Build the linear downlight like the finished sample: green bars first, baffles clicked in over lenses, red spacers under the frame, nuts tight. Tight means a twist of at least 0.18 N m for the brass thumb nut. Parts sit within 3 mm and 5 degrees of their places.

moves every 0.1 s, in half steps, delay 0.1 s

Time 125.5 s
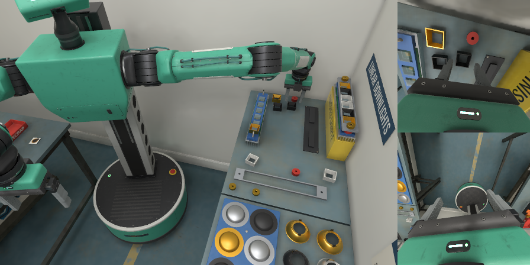C547 R398633320500600501400500497110e311590352 L600699483500600500596500472053e542604421

L497536503
L498522501500500500500
L498508499
hold
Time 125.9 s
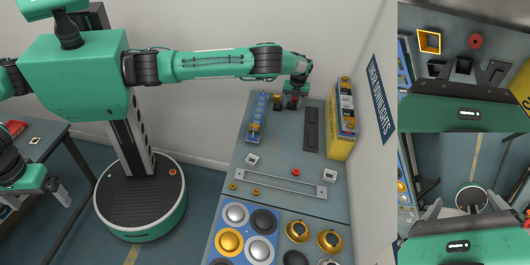C547 R399633320500600501400500497110e311590352 L599707483500600500596500471053e544607424

hold
L499498502500500500478
hold
L497498503
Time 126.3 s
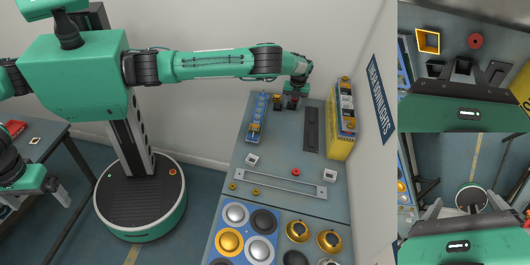C547 R398633320500600501400500497110e311590352 L599707483500600500596500471049e544607424

hold
L498490501
L498480501
L491460495
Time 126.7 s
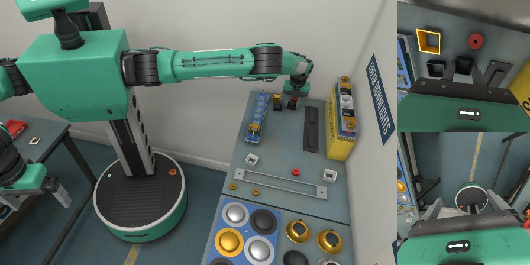C547 R399633320500600501400500497110e311590352 L599706483500600500596500471039e544607424

L481440488e485470466
L460438474e477458452
L435454458500502500500e468452439
L421476450e463456435
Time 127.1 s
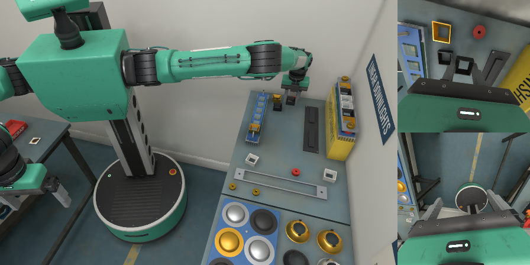C547 R398633320500600501400500497110e311589352 L594696479500600500596500471039e540601417

L416490444e458458436
L412496443499502502500e457462440
L412496443e456464444
L412496443e453462447
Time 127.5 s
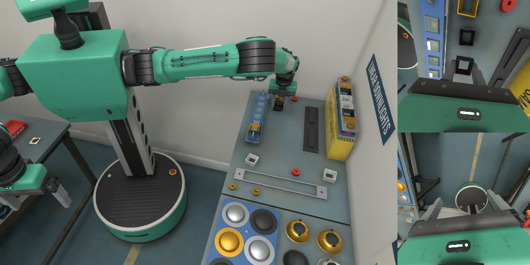C547 R399633320500600501400500497110e311590352 L576694467500600500595500470039e532591404

L414498444
L416496446
L421496450499502502500
L435496458
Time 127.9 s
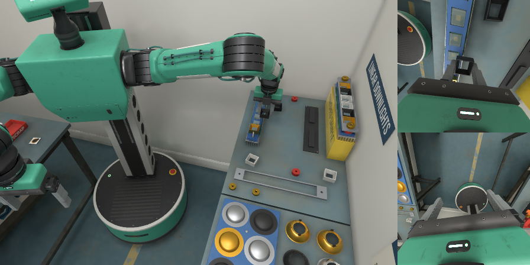C547 R398633320500600501400500497110e311589352 L561693457500600500595500469039e522584393

L456498473
L475498486500500500500
hold
hold
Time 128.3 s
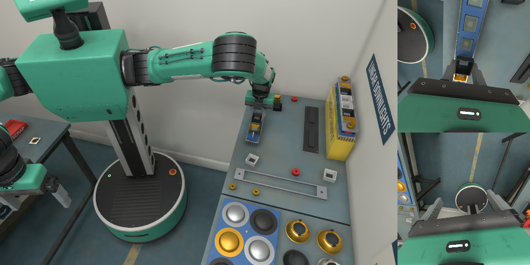C547 R398633320500600501400500497110e311589352 L551693450500600500595500469039e515580388

L499498502
hold
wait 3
L498506501
L498514501
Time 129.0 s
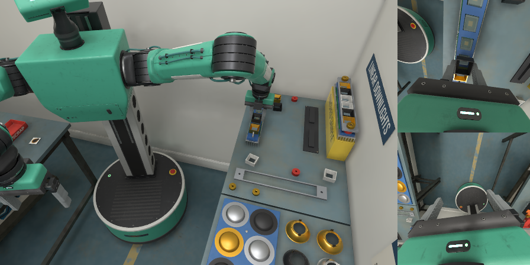C547 R398633320500600501400500497110e311589352 L551693450500600500595500469039e515580387

L498520501
L498520501e511504512
L498516501e509502511
L499512502e507504506
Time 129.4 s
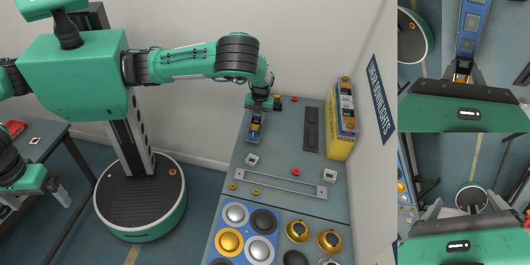C547 R399633320500600501400500497110e311589352 L551698450500600500595500469039e517581389

L499514502e508510502
L498518501
L498522501
L498528501
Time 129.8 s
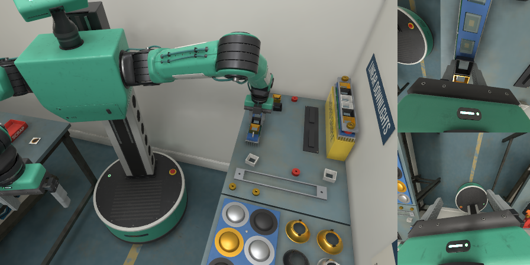C547 R398633320500600501400500497110e311589352 L551699450501600500595500468039e518582390

hold
hold
hold
L498514501
L498502501499500502511
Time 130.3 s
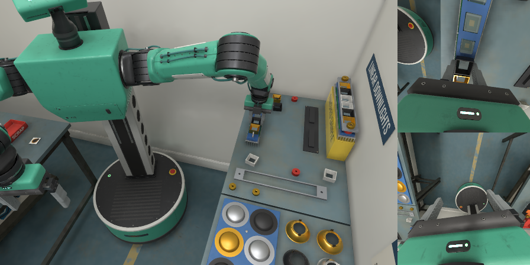C547 R398633320500600501400500497110e311589352 L551699450500600500595500468039e519582390

L498500501
hold
hold
L497492503
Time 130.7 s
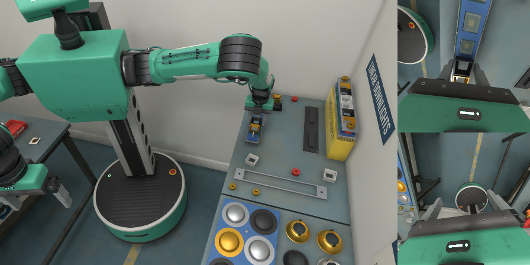C547 R399633320500600501400500497110e311589352 L551700450499600500595501469050e518582390

L499482502
L499470498
L494448484501504498500
L489434466501508498503
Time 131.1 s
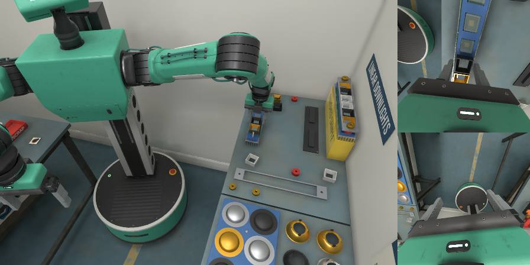C547 R399632320500600501400500497110e311589352 L551697450499600500595501468050e517581389

L481446436500512500500
L476470412500516500500e421476448
L476490397500518500500e419484449
L474498395500518500500e420490452
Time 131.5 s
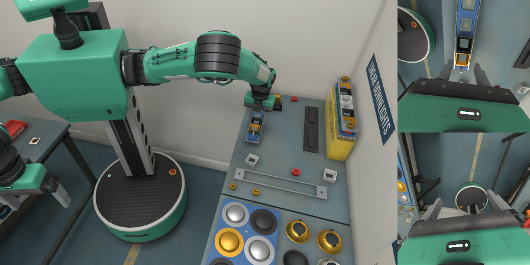C547 R398633320500600501400500497110e311589352 L548687437500600500592500461053e503575379

L474504397499520502500
L473508399498518499500
L477528412498514499500
L481544428500510500500
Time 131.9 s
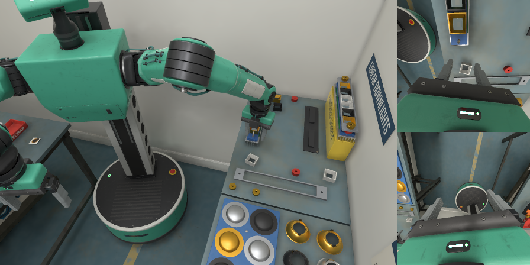C547 R399633320500600501400500497110e311589352 L543688415500600500586500449053e487574370

L488544455
L493532475e502516494
L496516493498500499500e506506500
hold
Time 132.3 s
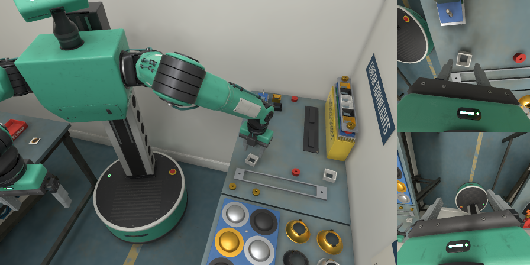C547 R399633320500600501400500497110e311589352 L541696404500600501584500445053e483579366

hold
hold
hold
hold
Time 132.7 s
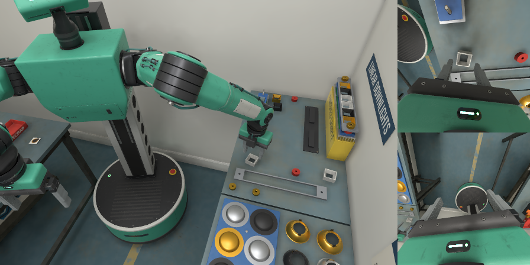C547 R398633320500600501400500497110e311589352 L541697404500600500583500445053e483579366

hold
hold
L499510502
L499524502
L499538502500502500500
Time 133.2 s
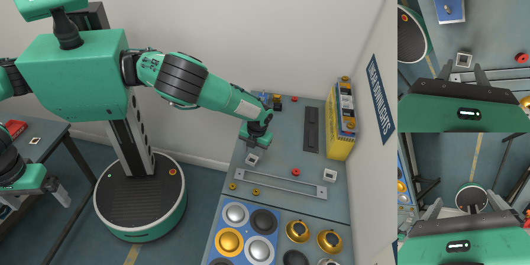C547 R398633320500600501400500497110e311589352 L541698404500600500583500445053e484579366

L498542501
L498534501
L498522501
hold
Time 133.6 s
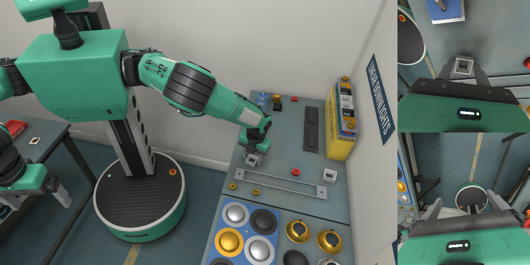C547 R399633320500600501400500497110e311589352 L541706404500600500583500444053e488585365

hold
hold
L498498501500500500478
hold
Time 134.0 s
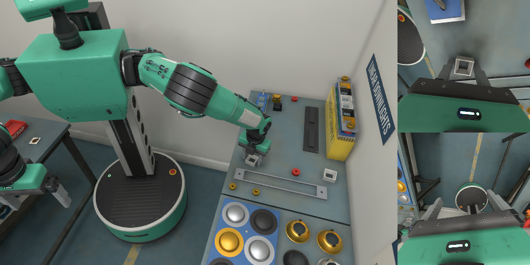C547 R398633320500600501400500497110e311589352 L541707404500600500583500444049e489586365

hold
hold
L499490504
L499476504e493484504
L500452506
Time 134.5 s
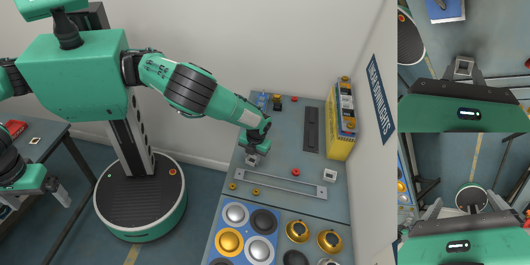C547 R399633320500600501400500497110e311589352 L541707404500600500583500444039e488585365

L501424513500498500500
L505412533500496500500
L512422560500492500500
L521446587500488500500e536474533
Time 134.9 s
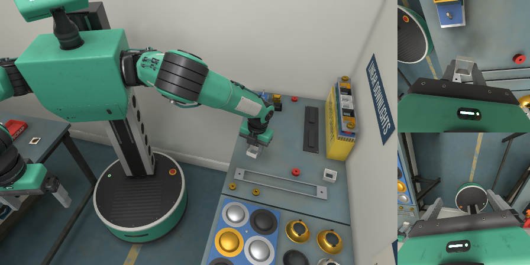C547 R398633320500600501400500497110e311589352 L541693407500600500584500445039e484577367

L526476603500486500500e563488541
L527494610500484500500e575502544
L526498612500484500500e576510545
L525498609500484500500e578512548
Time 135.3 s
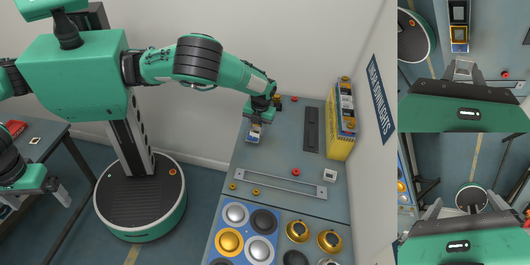C547 R399633320500600501400500497110e311589352 L546687426500600500589500454039e495574375

L524498611501484498500e577516551
L525506607501486498500e574522555
L525518601501488498500e573528557
L517528578500490500500e559530546
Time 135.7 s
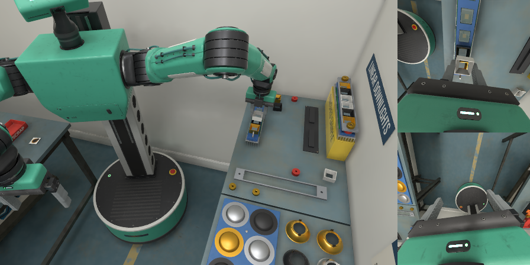C547 R398633320500600501400500497110e311589352 L552687449500600499593500464039e512576387

L509530546e541524533
L502522521e520514516
hold
hold
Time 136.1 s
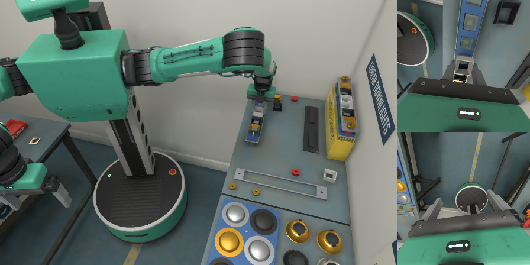C547 R399633320500600501400500497110e311589352 L555693460500600499595500468039e522581395

L498498501
hold
hold
hold
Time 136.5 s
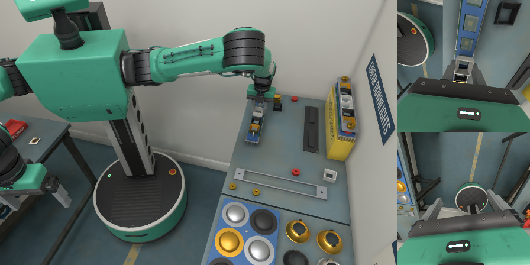C547 R399633320500600501400500497110e311589352 L555693460500600500595500468039e522581395

hold
L499506502
L499514504
L497520503
L497518503
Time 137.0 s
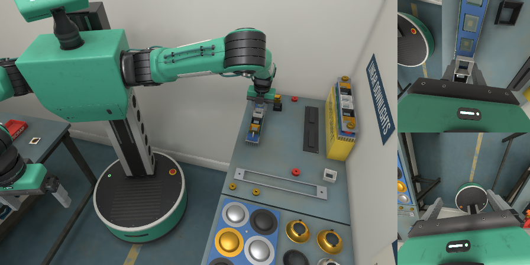C547 R398633320500600501400500497110e311589352 L555696460500600500595500468039e523582396

L498516501502500499500
L498514501
L498514501500500500500
L499516502
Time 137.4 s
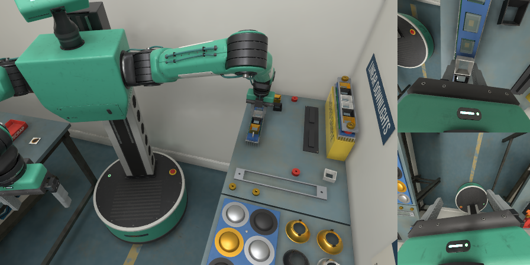C547 R398633320500600501400500497110e311589352 L554699460500600501595500468039e524584396

L499524502
L499530502
hold
hold
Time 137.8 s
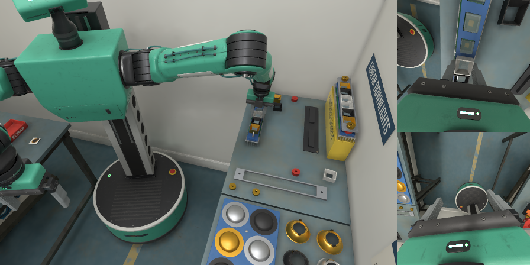C547 R398633320500600501400500497110e311589352 L555699460500600500595500468039e525584397

hold
L498516501
L498504501500500500511
L498500501
hold
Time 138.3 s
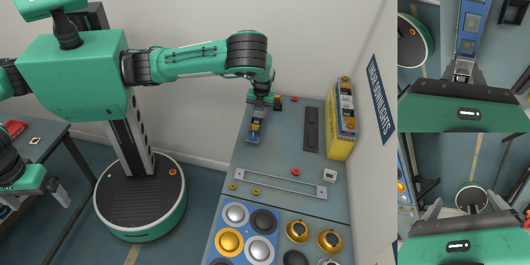C547 R398633320500600501400500497110e311590352 L554700460500600500595500468050e524584397

hold
L497492503
L499482502
L500468500
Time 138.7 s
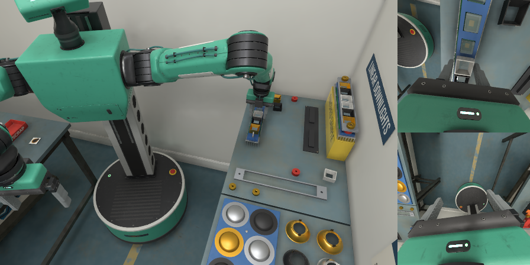C547 R398632320500600501400500497110e311589352 L554699461500600500595500468050e524584397

L507442490
L515424475498500499504e458470465
L534434447499502498500e455476462
L551462425499504498500e461492462
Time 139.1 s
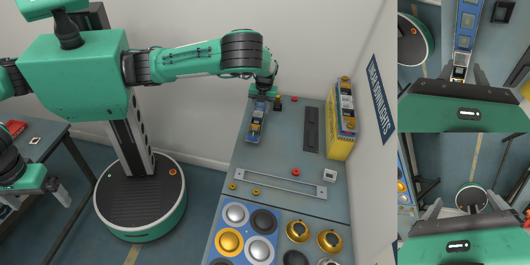C547 R399633320500600501400500497110e311589352 L556689458500600500595500468054e519580392

L561486411499504498500e469508462
L564496408499504498500e476514466
L564498408499504498500e482518470
L562498408497506497500
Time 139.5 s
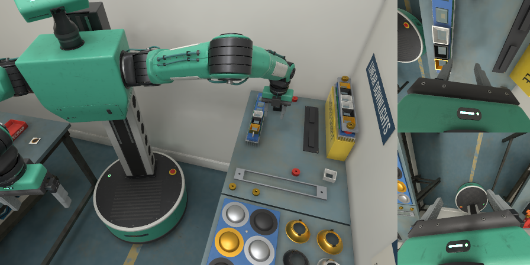C547 R399633320500600501400500497110e311589352 L568684441502600500594498465054e512580385

L562498410497506495500
L562498408
L562498408497504497500e497528482
L562498408497504497500e503528488
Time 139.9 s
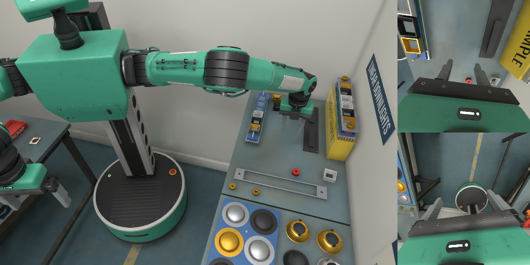C547 R398633320500600501400500497110e311589352 L582684421504600499593496462054e510585379

L562496410497504495500e507532490
L562498410499504496500e509538490
L561504411499504496500e516546494
L560516413497504497500e523554500
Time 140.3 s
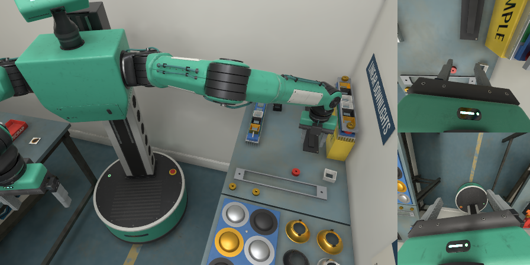C547 R399632320500600501400500497110e311589352 L595684402506600498591494460054e511592377

L553538426497504497500e529558506
L540554441
L525552464
L513538483
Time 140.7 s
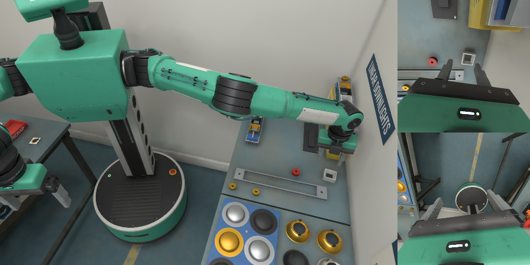C547 R399633320500600501400500497110e311589352 L607692385507600497590492458054e516603378

L503518497
hold
hold
hold
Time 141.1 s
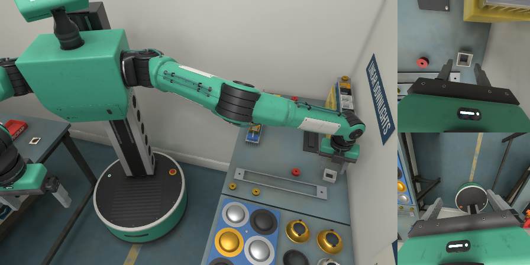C547 R398633320500600501400500497110e311589352 L608697383507600497590492457054e517608378

hold
L499508502
L501520502
L502536501
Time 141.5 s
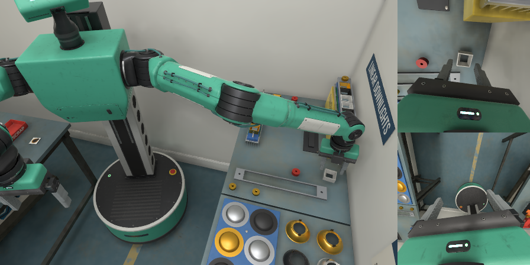C547 R398633320500600501400500497110e311589352 L609698383508600496590492457054e518608378

L502542499e514532508
L502534501
L499520502
L498508501
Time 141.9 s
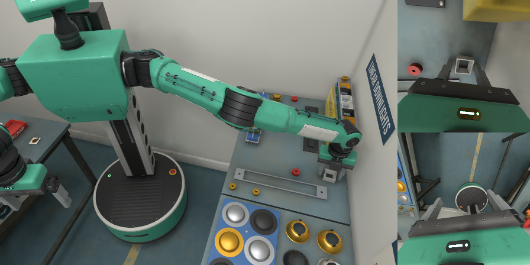C547 R399633320500600501400500497110e311589352 L609706382507600497590492458054e520613379

L498500501
hold
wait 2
L498496501500502500477
hold
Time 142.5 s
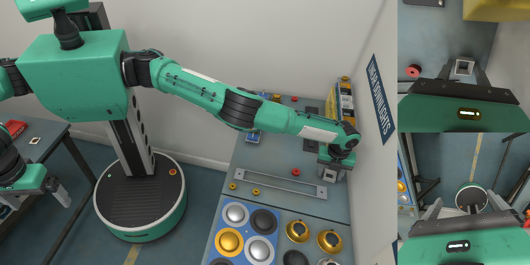C547 R398633320500600501400500497110e311589352 L609707382508600496590492457054e520614379

hold
hold
L497490503
L497476503
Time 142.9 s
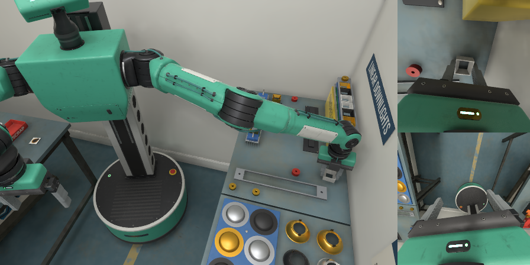C547 R398633320500600501400500497110e311589352 L609707382507600496590492457040e520614379

L491452510
L481424522501498498500e480444490
L466420544
L454440572500496500500
